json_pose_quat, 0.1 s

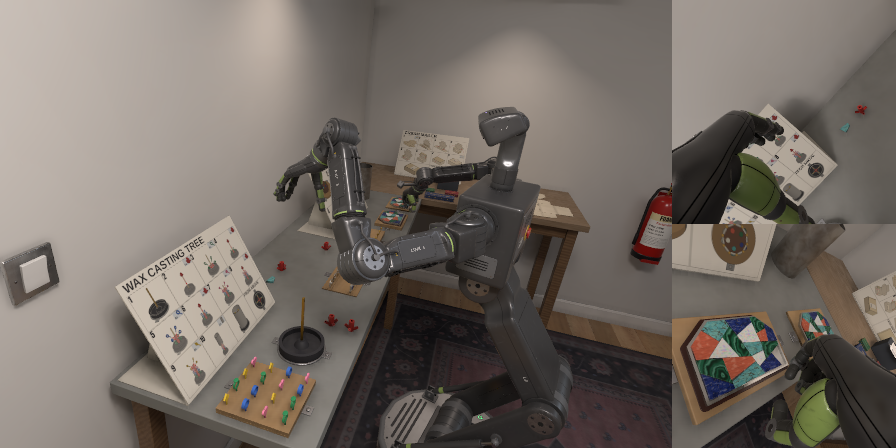R 465 -461 72, -7 -9 -99, 77 -64 1, 15, tips 17 26 106, 17 68 108, 6 44 74, -10 40 66, -22 39 59. L 428 389 360, 1 0 -100, -100 -1 -1, 96, tips 15 12 123, 21 -106 124, 4 -106 125, -13 -107 122, -28 -104 102. Base. Camera -173 1189 736, 48 -78 -40, -83 -55 7
{"right": {"position": [0.465, -0.461, 0.072], "rotation": [0.027, 0.904, 0.424, -0.051], "gripper": 0.015, "thumb": [0.017, 0.026, 0.106], "index": [0.017, 0.068, 0.108], "middle": [0.006, 0.044, 0.074], "ring": [-0.010, 0.040, 0.066], "little": [-0.022, 0.039, 0.059]}, "left": {"position": [0.428, 0.389, 0.360], "rotation": [0.004, -0.709, 0.705, -0.002], "gripper": 0.096, "thumb": [0.015, 0.012, 0.123], "index": [0.021, -0.106, 0.124], "middle": [0.004, -0.106, 0.125], "ring": [-0.013, -0.107, 0.122], "little": [-0.028, -0.104, 0.102]}, "base": [0.000, 0.000, 0.000]}

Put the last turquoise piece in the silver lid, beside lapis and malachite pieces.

{"right": {"position": [0.465, -0.462, 0.072], "middle": [0.006, 0.044, 0.073], "little": [-0.021, 0.039, 0.059]}, "left": {"position": [0.427, 0.388, 0.361]}, "base": [0.000, 0.002, 0.006]}
